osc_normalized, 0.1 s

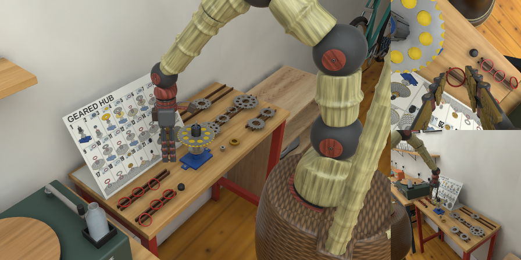R 528 -17 104, -7 11 -99, -43 89 13, 39. Base. Camera 55 821 919, 33 -73 -60, -91 -41 -1

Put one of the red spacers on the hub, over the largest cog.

[-0.018, -0.041, 0.122, -0.060, 0.036, -0.007, 0.57, 0.000, 0.000, 0.000]
